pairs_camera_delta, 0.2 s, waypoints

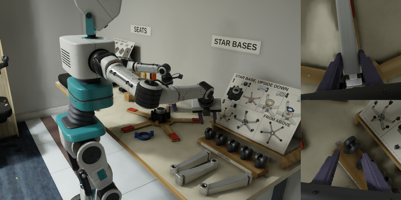R 289 106 1245, 24 57 79, 96 -5 -26, 50. L 156 50 1574, 28 90 33, -2 35 -94, 37. Base. Camera 692, 1 -94 -35

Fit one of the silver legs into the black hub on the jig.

R: position x=-18 y=+29 z=-35 rotation rx=-3.6 ry=+12.6 rz=+12.6 | L: position x=+0 y=-1 z=-1 rotation rx=+0.0 ry=+0.1 rz=-0.2 grip=-10 | base forward=+0 left=+0 turn_left=+0.0
